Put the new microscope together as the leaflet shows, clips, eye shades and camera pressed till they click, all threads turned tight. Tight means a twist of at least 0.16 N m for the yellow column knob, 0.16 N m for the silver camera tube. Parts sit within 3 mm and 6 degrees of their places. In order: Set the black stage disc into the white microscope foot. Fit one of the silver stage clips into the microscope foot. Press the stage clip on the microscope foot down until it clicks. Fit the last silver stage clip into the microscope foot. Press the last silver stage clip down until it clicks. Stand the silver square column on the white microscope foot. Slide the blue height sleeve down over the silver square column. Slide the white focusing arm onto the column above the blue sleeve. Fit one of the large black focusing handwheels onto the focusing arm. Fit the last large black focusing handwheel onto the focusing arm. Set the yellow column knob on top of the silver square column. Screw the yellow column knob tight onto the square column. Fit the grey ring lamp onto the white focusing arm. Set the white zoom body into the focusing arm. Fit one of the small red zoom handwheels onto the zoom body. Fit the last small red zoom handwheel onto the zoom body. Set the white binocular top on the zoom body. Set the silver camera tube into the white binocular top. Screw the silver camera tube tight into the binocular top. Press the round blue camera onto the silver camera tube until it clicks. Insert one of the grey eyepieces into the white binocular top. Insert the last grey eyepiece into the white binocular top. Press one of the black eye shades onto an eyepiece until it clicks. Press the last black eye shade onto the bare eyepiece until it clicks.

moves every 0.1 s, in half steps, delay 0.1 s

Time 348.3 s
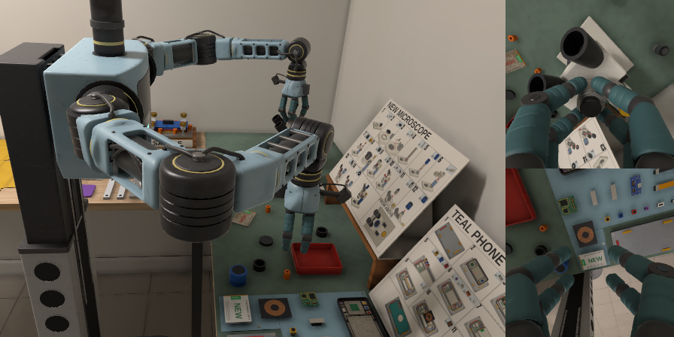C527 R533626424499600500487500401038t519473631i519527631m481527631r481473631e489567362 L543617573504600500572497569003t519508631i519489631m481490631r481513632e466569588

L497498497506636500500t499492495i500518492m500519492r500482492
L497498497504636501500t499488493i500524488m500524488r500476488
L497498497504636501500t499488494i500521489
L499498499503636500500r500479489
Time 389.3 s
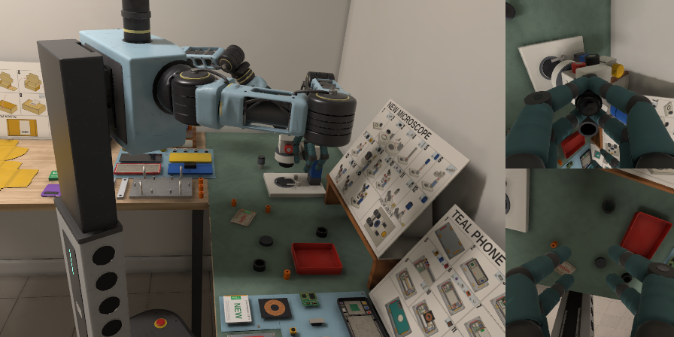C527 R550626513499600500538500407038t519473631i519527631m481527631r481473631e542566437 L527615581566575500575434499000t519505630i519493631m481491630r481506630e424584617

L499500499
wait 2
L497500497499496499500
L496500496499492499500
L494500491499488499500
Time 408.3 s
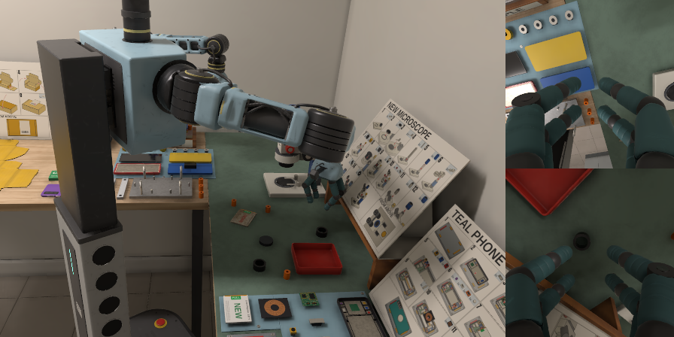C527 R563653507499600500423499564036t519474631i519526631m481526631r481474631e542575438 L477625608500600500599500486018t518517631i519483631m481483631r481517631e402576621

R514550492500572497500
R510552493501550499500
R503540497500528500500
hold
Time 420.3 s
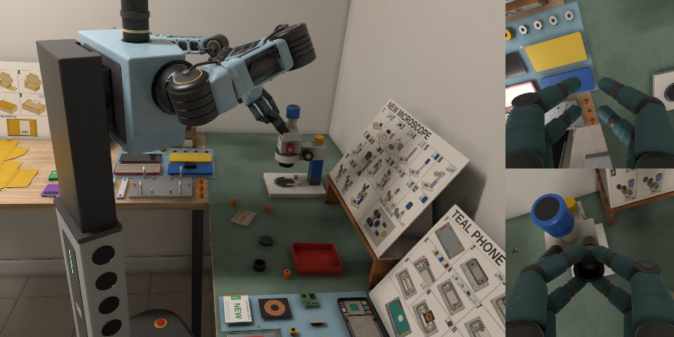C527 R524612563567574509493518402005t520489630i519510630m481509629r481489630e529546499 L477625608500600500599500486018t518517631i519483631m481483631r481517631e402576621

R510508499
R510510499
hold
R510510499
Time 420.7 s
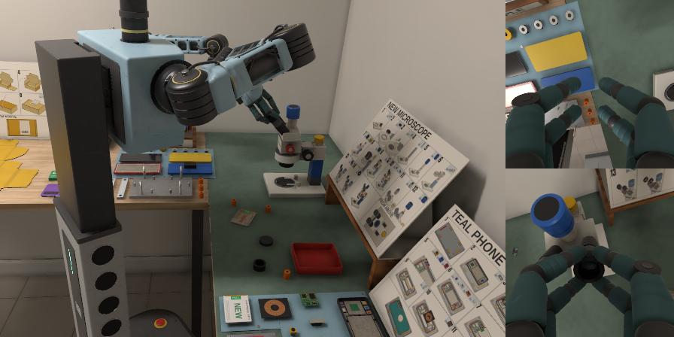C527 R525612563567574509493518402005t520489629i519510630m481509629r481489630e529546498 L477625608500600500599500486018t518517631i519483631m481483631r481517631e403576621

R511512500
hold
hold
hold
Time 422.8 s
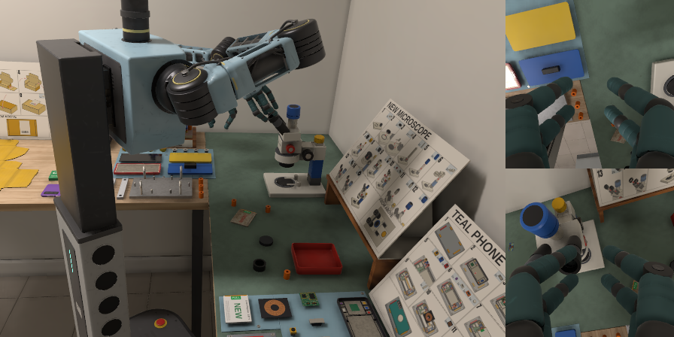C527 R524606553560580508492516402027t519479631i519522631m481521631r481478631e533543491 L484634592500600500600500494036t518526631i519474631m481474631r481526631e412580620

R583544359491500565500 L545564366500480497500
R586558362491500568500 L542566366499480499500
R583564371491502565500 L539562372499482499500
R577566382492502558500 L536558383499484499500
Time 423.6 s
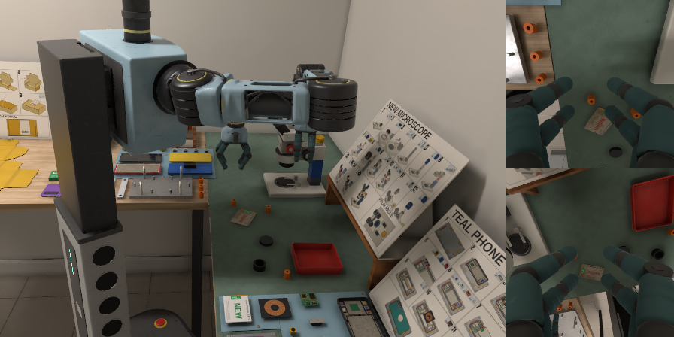C527 R548623515503600501487502401027t519479631i519522631m481521631r481478631e543559440 L497653554499600501599500512036t518526631i519474631m481474631r481526631e439595606

R507508485
L499502496
hold
hold
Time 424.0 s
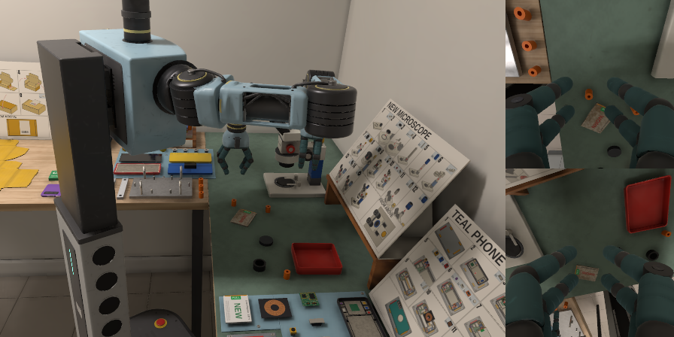C527 R550625512500600501486501401027t519479631i519522631m481521631r481478631e542561436 L498654552500600501599500512036t518526631i519474631m481474631r481526631e442596603

hold
hold
R496498501
R494498506e503492511
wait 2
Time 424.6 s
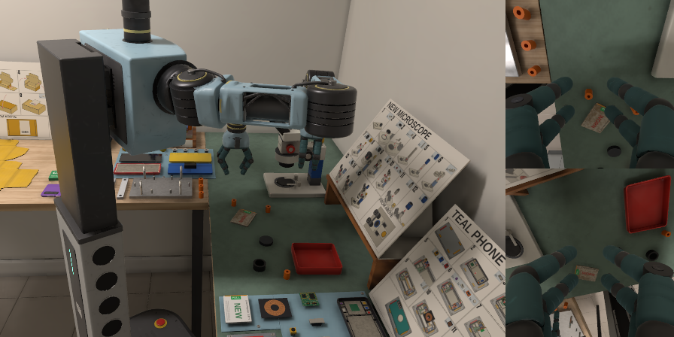C527 R549625512500600500486500401027t519479631i519522631m481521631r481478631e542561437 L498654551500600501599500512036t518526631i519474631m481474631r481526631e442596603

hold
hold
hold
B498496500
B493487500
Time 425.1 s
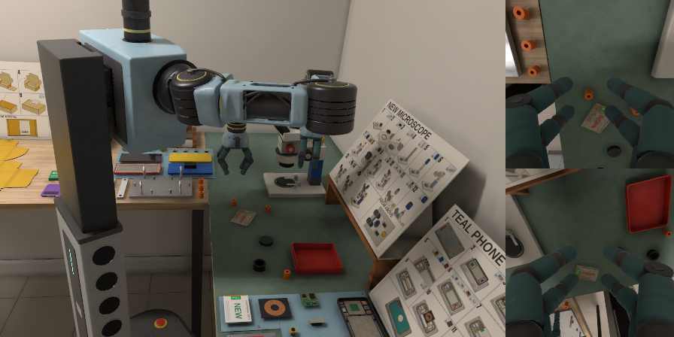C527 R549625513500600500486500401027t519479631i519522631m481521631r481478631e542560437 L498654551500600501599500512036t518526631i519474631m481474631r481526631e442596603

B488475500
B483464500
L500496489501500501500 B478454500
L501498493 B474447501
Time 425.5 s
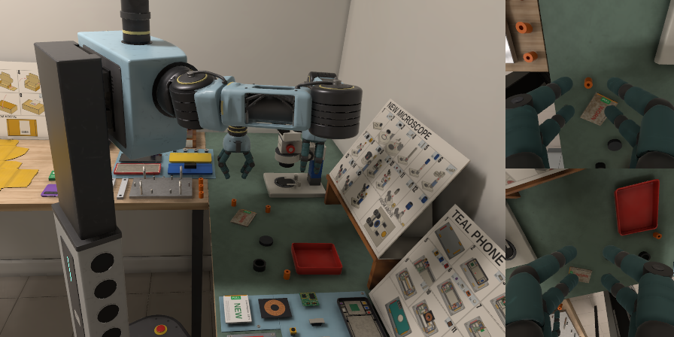C527 R551625504500600500486500401027t519479631i519522631m481521631r481478631e544560427 L500654542501600500599499513036t518526631i519474631m481474631r481526631e444596593

B473443501
B472441500
B471441500
B472444500
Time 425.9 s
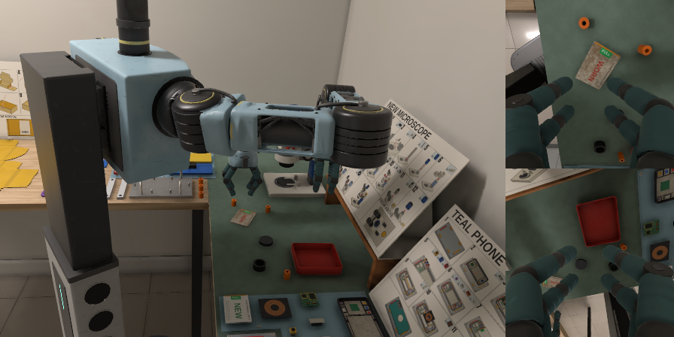C527 R556625477500600501487501401027t519479631i519522631m481521631r481478631e549560402 L505654516500600500599500513036t518526631i519474631m481474631r481526631e449596568

B475448500
B479455500
B483464501
B488475500
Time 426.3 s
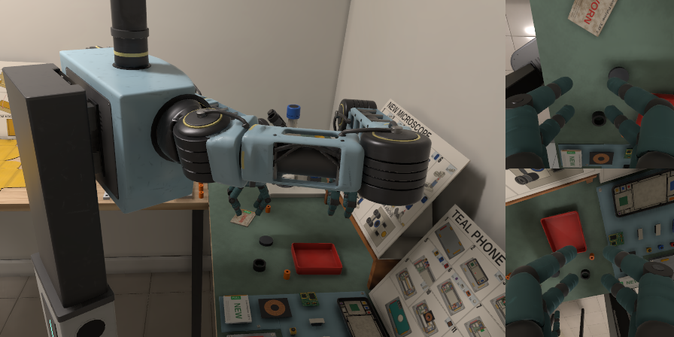C527 R561625453500600501487501401027t519479631i519522631m481521631r481478631e554560378 L510654491500600501599500513036t518526631i519474631m481474631r481526631e454596544

B493486500
hold
hold
hold
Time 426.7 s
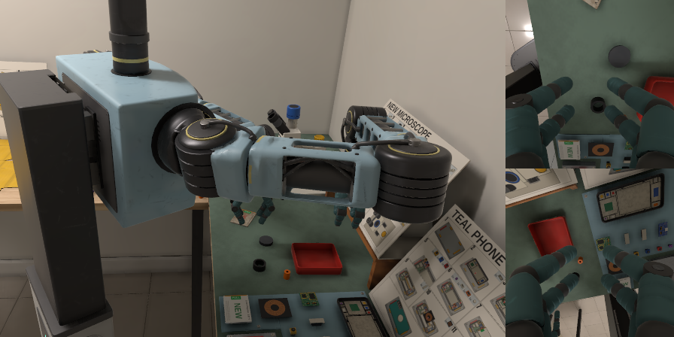C527 R563625446500600501487501401027t519479631i519522631m481521631r481478631e556560371 L512654484500600501599500513036t518526631i519474631m481474631r481526631e455596536

hold
hold
hold
hold
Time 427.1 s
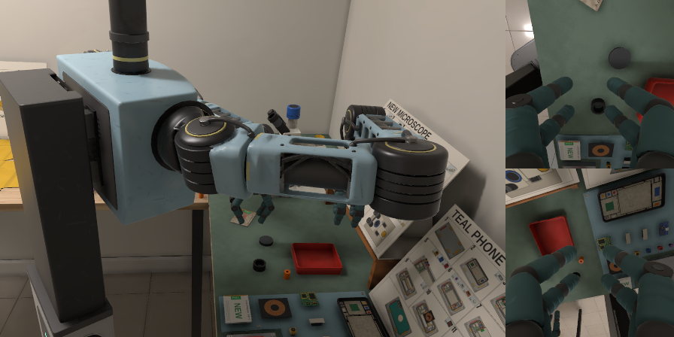C527 R563625446500600500487500401027t519479631i519522631m481521631r481478631e555560370 L512654485500600500599500513036t518526631i519474631m481474631r481526631e455596536

hold
L503504483
L510510462
L522516437
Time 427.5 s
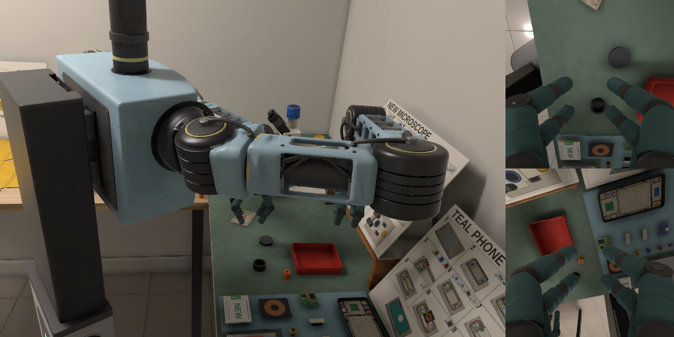C527 R563625446500600500487500401027t519479631i519522631m481521631r481478631e555560370 L512654484500600500599500513036t518526631i519474631m481474631r481526631e456596536

L526522421
L529524415
L526528421499500499500
L519534442
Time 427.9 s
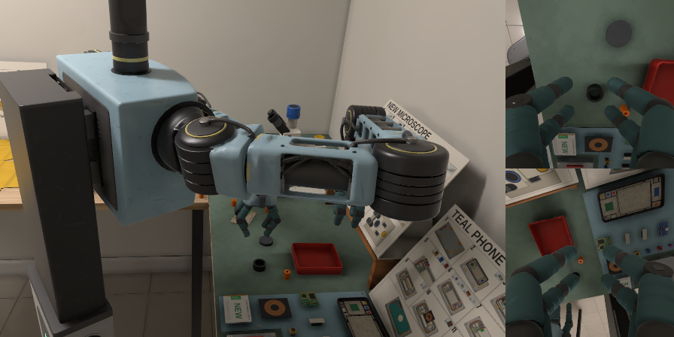C527 R563625446500600500487500401027t519479631i519522631m481521631r481478631e555560370 L516658473499600501599501513036t518526631i519474631m481474631r481526631e463599528

L509538466
L502530484
hold
hold
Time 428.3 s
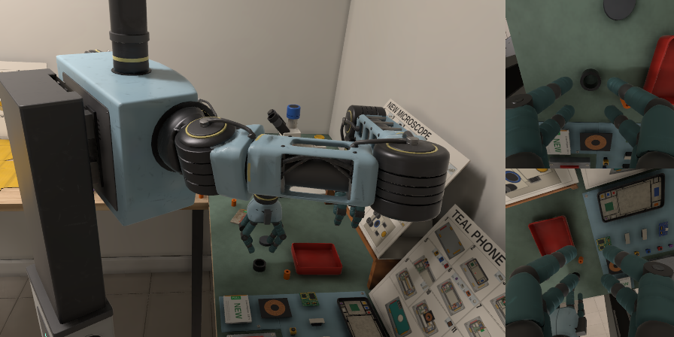C527 R563625446500600500487500401027t519479631i519522631m481521631r481478631e555560370 L519663466499600500599501513036t518526631i519474631m481474631r481526631e467601521

hold
hold
L499520499
L499540496
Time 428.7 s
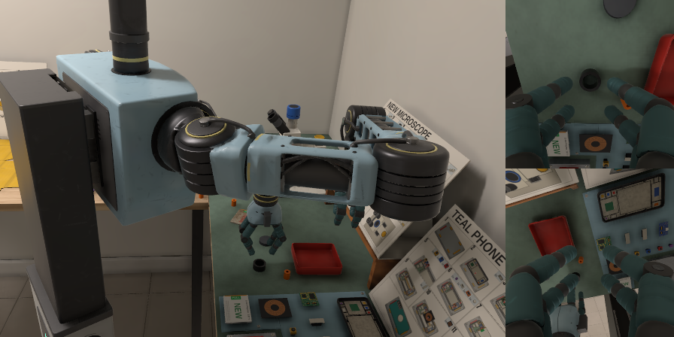C527 R563625446500600501487500401027t519479631i519522631m481521631r481478631e555560370 L519664465500600500599500513036t518526631i519474631m481474631r481526631e467602521

L499554496
L499554499
L497548500
L496540501
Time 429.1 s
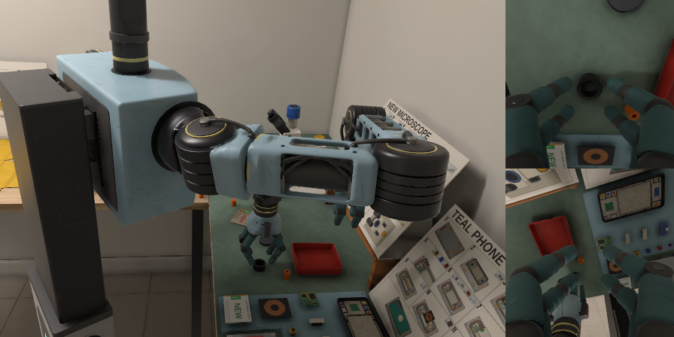C527 R563625446500600500487500401027t519479631i519522631m481521631r481478631e555560370 L519672465500600500599500513036t518526631i519474631m481474631r481526631e466604519

L497530500
L497522500
hold
L497506500
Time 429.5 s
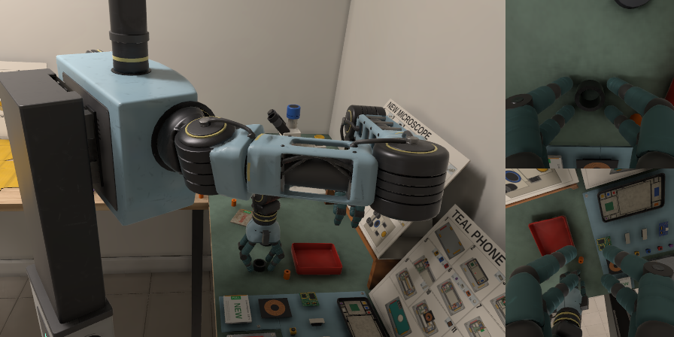C527 R563625446500600500487500401027t519479631i519522631m481521631r481478631e555560370 L519677465500600500599500513036t518526631i519474631m481474631r481526631e466606518

hold
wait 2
Lt500495500i500505500m500505500r500495500
hold
Lt500495500m500505500
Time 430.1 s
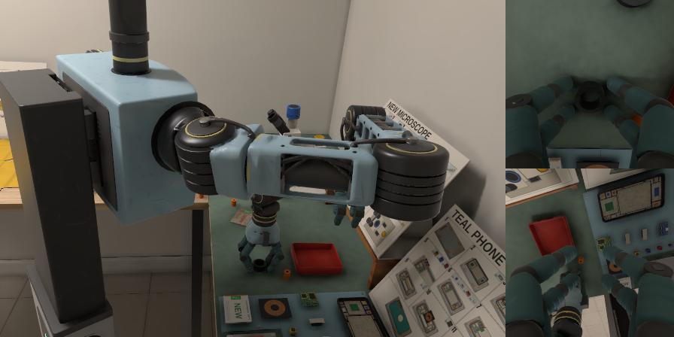C527 R563625446500600500487500401027t519479631i519522631m481521631r481478631e555560370 L519678465500600500599500513035t518525631i519475631m481475631r481525631e465606517

Lt500495500i500505500m500505500r500495500
Lt500495500i500505500m500505500r500495500
Lt500495500m500505500r500495500
Lt500495500i500505500m500505500r500495500
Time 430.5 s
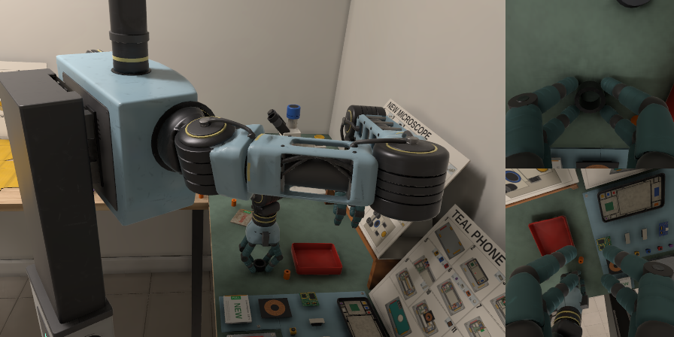C527 R563625446500600500487500401027t519479631i519522631m481521631r481478631e555560370 L519678465500600500599500513022t518519631i519481631m481481631r481519631e465606517

Lt500495500i500505500m500505500r500495500
Lt500495500m500505500r500495500
Lt500500499i500500501m500501500r500495500
Lt500497499i500504499m500504499r500497499
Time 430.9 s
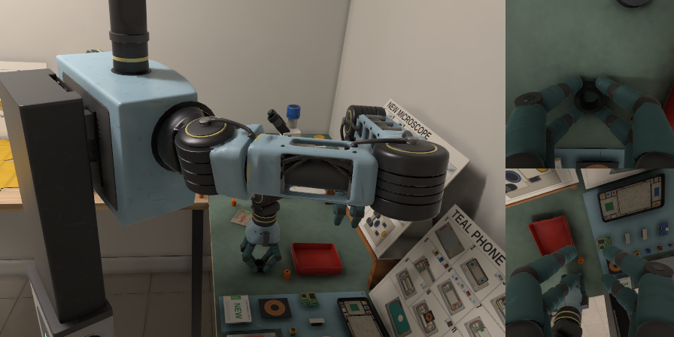C527 R563625446500600500487500401027t519479631i519522631m481521631r481478631e555560370 L519678465500600500599500513013t518514632i519485631m481485632r481514631e465606517

Lt500493497i500511496m500510496r500491496
Lt500492497i500513494m500513494r500490495
Li500512495m500512495
hold
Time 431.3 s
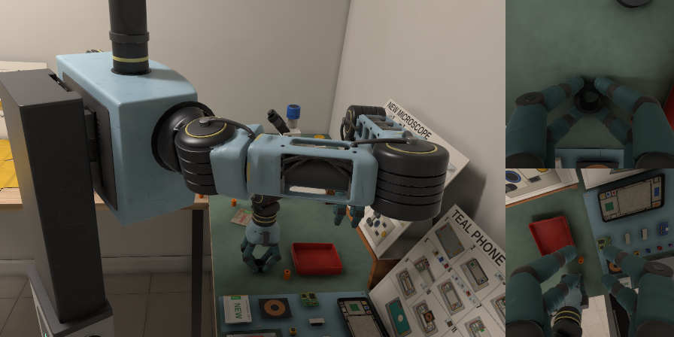C527 R563625446500600500487500401027t519479631i519522631m481521631r481478631e555560370 L519678465500600500599500513010t519512630i519486631m481487631r481513631e465606517

Li500510496m500510496r500490496
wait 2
L497476503
L497452506
L494432525500494497500
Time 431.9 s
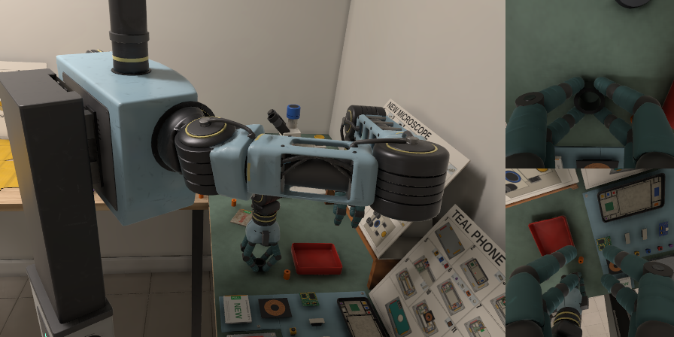C527 R563625446500600501487500401027t519479631i519522631m481521631r481478631e555560370 L519676465500600500599500513010t519512630i519486631m481487630r481513630e465606518

L490426549501488493500
L485420585502478487500t500492497i500513495m500512495r500488495
L479414610502470484500t500491497i500514494m500514494r500486494
L478410629500462480500i500515494m500515494r500485494
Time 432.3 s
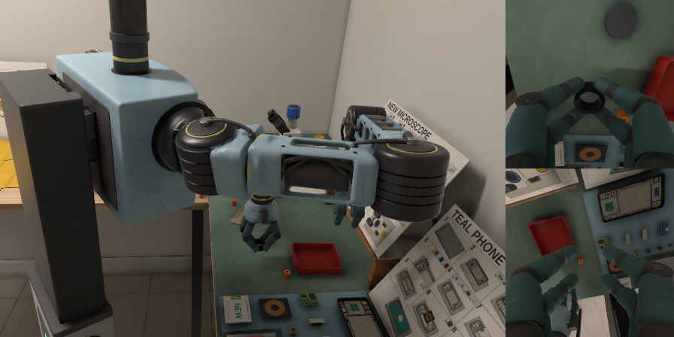C527 R563625446500600501487501401027t519479631i519522631m481521631r481478631e555560370 L518664473505600501598495520009t519512630i519487631m481488630r481512630e463602525

L476408636497458477500
L475408637497454475500t499491496i500515493m500514494r500486494
L473408638496450473500m500512495r500489495
L473408638493448470500
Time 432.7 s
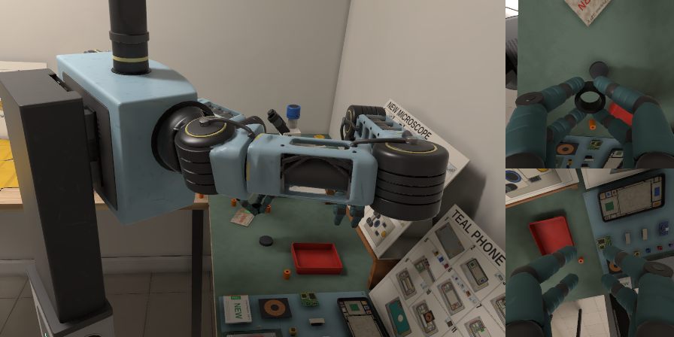C527 R563625446500600501487501401027t519479631i519522631m481521631r481478631e555560370 L514650494517598502589483542009t520512630i519487630m481490630r481510630e448596541

L475408640492446469500
L475408640488444467500
L478408640486444466500
L483410640483446466500
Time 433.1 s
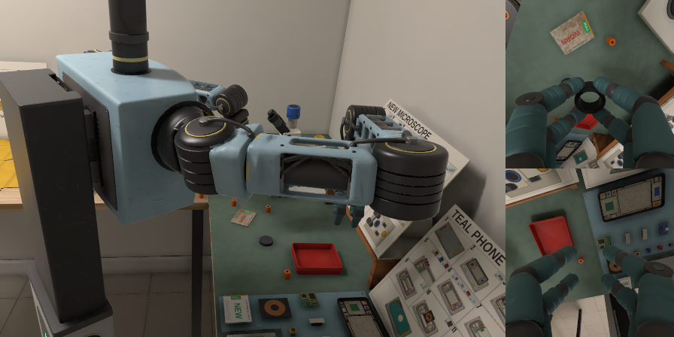C527 R563625446500600501487500401027t519479631i519522631m481521631r481478631e555560370 L511635516533594504569473567008t519511630i519487630m481489630r481511630e428589550

L490412641483448466500
L503414643480450466500
L514416643479452467500
L523420643479456467500t499493497i501514494m501510495r501490495
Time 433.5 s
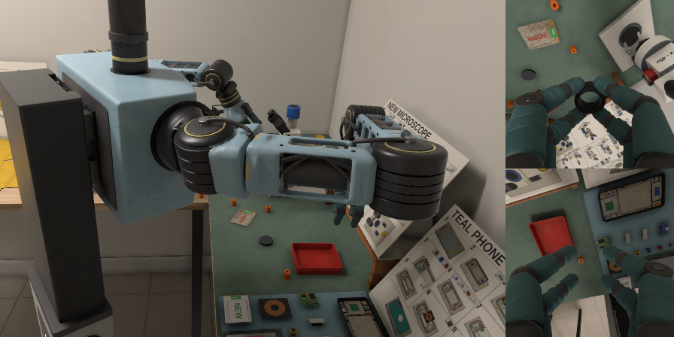C527 R563625446500600500487500401027t519479631i519522631m481521631r481478631e555560370 L510621539549587507542470586008t519511630i519487630m481489630r481511630e410582552

L533422642479460470500t499492497i501516493m501512495r501488495
L536426639480464472500i501516493m501512495r501488495
L537430632482470476500i501516493m501511495r501488495
L537442615486476480500i501516493m501511495r501488495
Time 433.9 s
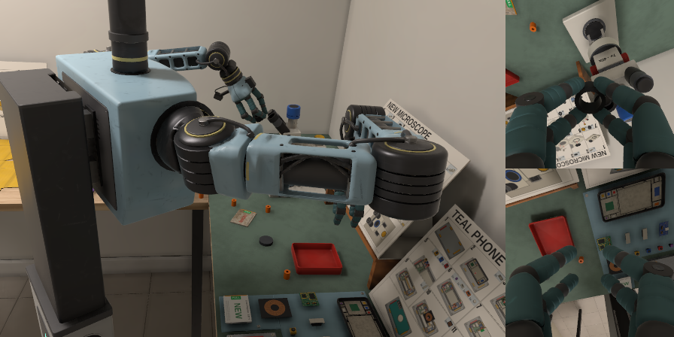C527 R563625446500600500487500401027t519479631i519522631m481521631r481478631e555560370 L515609562560579508517477596009t519512630i519487630m481490630r481511630e406578552

L535458592490482484500e540496506
L533484563
L532504536497494494500
L523512514
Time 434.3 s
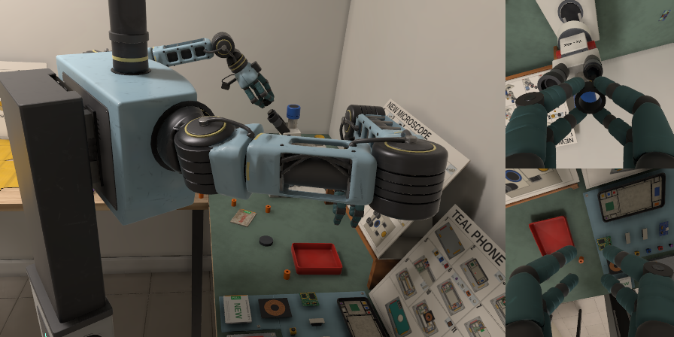C527 R563625446500600500487500401027t519479631i519522631m481521631r481478631e555560370 L521603577565575509506482598009t519512630i519487630m481490630r481511630e411578553

L513510504
Lt499493497i501513494m501509496r501490496
Lt498494498i501511495m501506497r501493497
Li501511495m501506497r501493497
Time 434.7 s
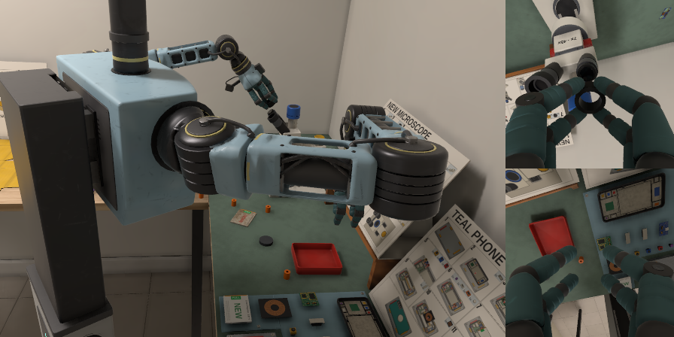C527 R563625446500600500487500401027t519479631i519522631m481521631r481478631e555560370 L524605578566574510506482598009t519512630i519487630m481489630r481511630e414579553

Li501511495m501507497r501493497
Li501511495m501507497r501493497
Li501511496m501507498r501493497
L494502497i501511496m502507498r502493497
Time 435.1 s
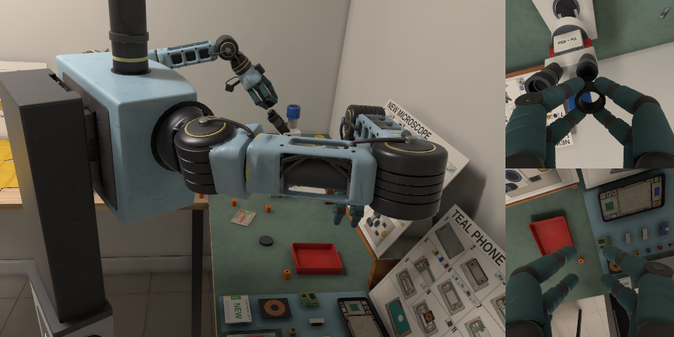C527 R563625446500600500487500401027t519479631i519522631m481521631r481478631e555560370 L524605578566574510506482598009t519512631i519487630m481489630r481511630e414579553

L492506497i502511496m502507498r502493497
L489508497i502511495m502507497r502493497
L487510498i502511496m502507497r502493497
L487510498i502511496m502507497r502493497
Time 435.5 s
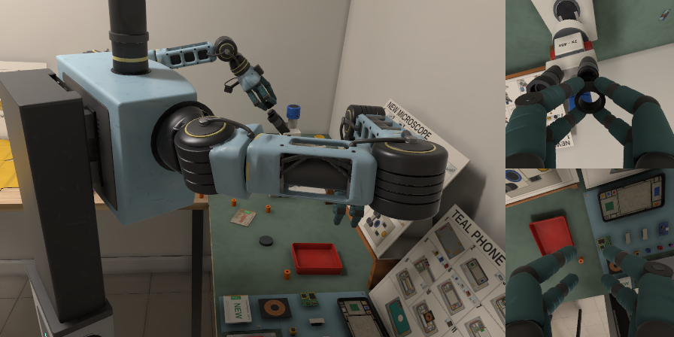C527 R563625446500600500487500401027t519479631i519522631m481521631r481478631e555560370 L523606578566574510506482598010t519512631i519486630m481489630r481511630e413579553

L487510498i502511495m502507497r502493497
L487510498i502511495m502507497r502493497
L490510499i502511495m502507497r502493497
L494512500i502511495m502507497r502493497
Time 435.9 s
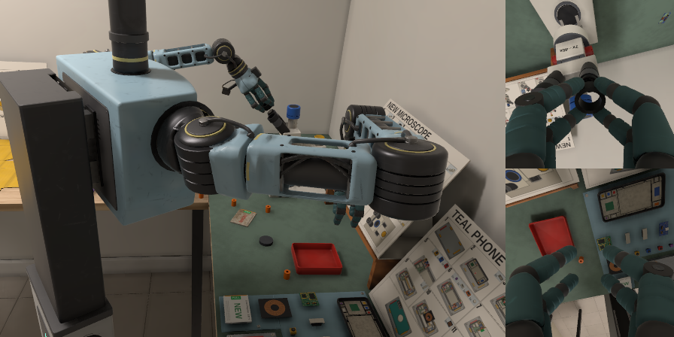C527 R563625446500600500487500401027t519479631i519522631m481521631r481478631e555560370 L521608578566574510506482598009t519512631i519487630m481489630r481511630e411579553

L499512499i502511496m502507497r502493497
L503512500i502511496m502507497r502493497
L504510499i502511496m502507497r502493497
L507508499i502511495m502507497r502493497
